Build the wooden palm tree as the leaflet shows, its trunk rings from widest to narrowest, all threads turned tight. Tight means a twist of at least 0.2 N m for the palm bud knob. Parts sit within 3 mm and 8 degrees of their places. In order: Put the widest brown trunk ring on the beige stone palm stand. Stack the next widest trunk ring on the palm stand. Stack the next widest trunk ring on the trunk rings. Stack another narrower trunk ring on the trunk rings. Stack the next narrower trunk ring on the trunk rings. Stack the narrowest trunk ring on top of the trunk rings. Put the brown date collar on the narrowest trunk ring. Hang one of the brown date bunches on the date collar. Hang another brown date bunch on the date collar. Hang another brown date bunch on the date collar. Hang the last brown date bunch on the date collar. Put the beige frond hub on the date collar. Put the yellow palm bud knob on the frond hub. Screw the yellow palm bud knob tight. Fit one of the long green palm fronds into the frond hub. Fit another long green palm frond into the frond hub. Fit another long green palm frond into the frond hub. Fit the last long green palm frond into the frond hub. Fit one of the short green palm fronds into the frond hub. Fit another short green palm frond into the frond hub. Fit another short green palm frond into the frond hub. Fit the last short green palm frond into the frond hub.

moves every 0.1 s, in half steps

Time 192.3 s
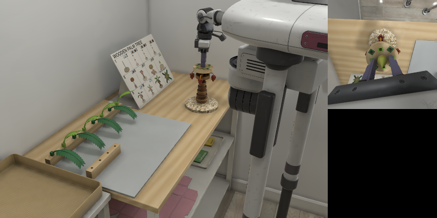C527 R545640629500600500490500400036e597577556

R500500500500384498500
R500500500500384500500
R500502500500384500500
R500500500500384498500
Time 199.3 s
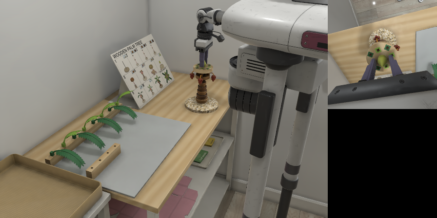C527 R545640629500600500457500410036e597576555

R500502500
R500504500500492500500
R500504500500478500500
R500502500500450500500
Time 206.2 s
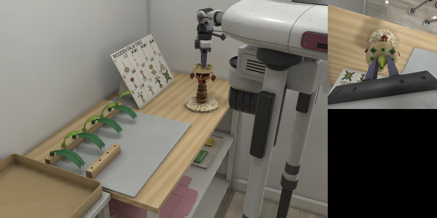C527 R545640629500600500502500400025e598578556

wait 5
R498500500
hold
hold
R500502500500522500500
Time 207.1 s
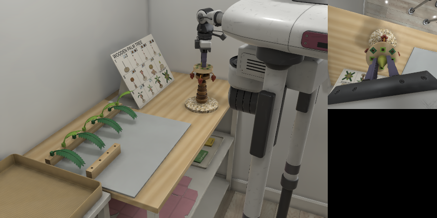C527 R545640629500600500501500400025e598579556

R500502500500540500500
R500502500500534500500
hold
R500500500500504500500
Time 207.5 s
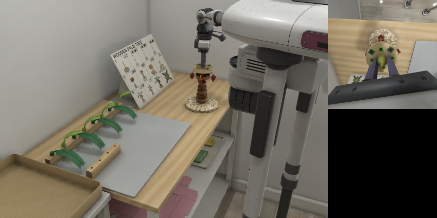C527 R545640629500600500482500402025e598578556

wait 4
R500502500
hold
hold
R500502500500522500500
R500502500500540500500
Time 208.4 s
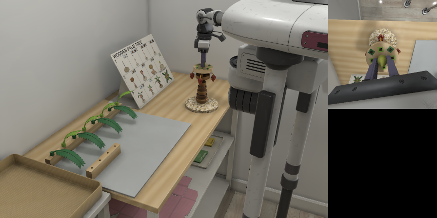C527 R545640629500600500476500403025e597578556

R500502500500534500500
hold
hold
hold
R500502500500502500511
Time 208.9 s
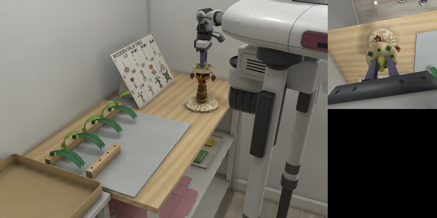C527 R545640629500600500463500407025e597577556

hold
hold
hold
hold
hold
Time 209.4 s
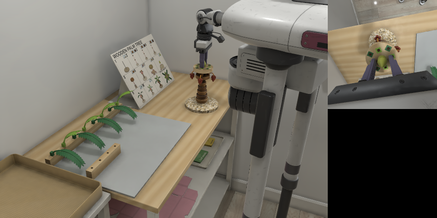C527 R545641629500600500462500408036e597577556

R500500500500492500500
R500500500500476500500
R500500500500452500500
R500500500500422500500
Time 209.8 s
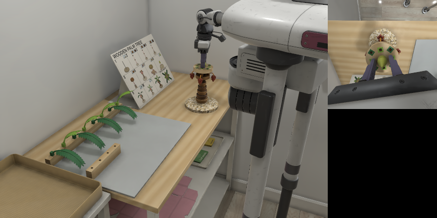C527 R545641629500600500485500401036e597578556

R500500500500402500500
R500502500500396500500
R500500500500396498500
R500500500500394498500
